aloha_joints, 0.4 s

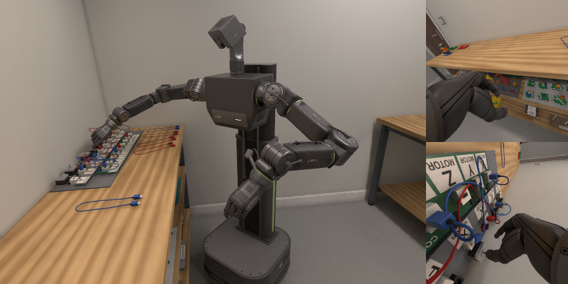R joints -48 80 36 95 68 -22 -43, 493 -584 88, 43 -58 -70, 80 60 0, 17, tips 12 19 105, 13 60 105, 5 36 63, -8 33 56, -18 32 50. L joints 21 61 -16 104 74 -60 25, 524 311 86, -2 -42 -91, -100 4 1, 15, tips 12 -20 104, 13 -59 105, 5 -36 62, -8 -34 56, -18 -33 50. Torso joints 686. Base. Camera 993 679 526, -69 -63 -36, -65 76 -6
[0.360, 1.065, -0.276, 1.815, 1.287, -1.052, 0.439, 0.19, 0.012, -0.020, 0.104, 0.013, -0.059, 0.105, 0.005, -0.036, 0.062, -0.008, -0.034, 0.056, -0.018, -0.033, 0.050, -0.843, 1.399, 0.631, 1.662, 1.192, -0.393, -0.757, 0.21, 0.012, 0.019, 0.105, 0.013, 0.060, 0.105, 0.005, 0.036, 0.063, -0.008, 0.033, 0.056, -0.018, 0.032, 0.050, 0.686, 0.000, 0.000, 0.000]

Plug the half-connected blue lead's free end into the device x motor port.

[0.872, 0.814, -0.492, 1.349, 1.212, -1.231, 0.208, 0.19, 0.012, -0.020, 0.104, 0.013, -0.059, 0.105, 0.005, -0.036, 0.063, -0.008, -0.034, 0.056, -0.018, -0.033, 0.050, -0.766, 1.214, 0.746, 2.071, 0.876, -0.747, -0.496, 0.20, 0.013, 0.019, 0.105, 0.013, 0.060, 0.105, 0.005, 0.036, 0.063, -0.008, 0.033, 0.056, -0.017, 0.032, 0.050, 0.685, 0.000, 0.000, 0.000]
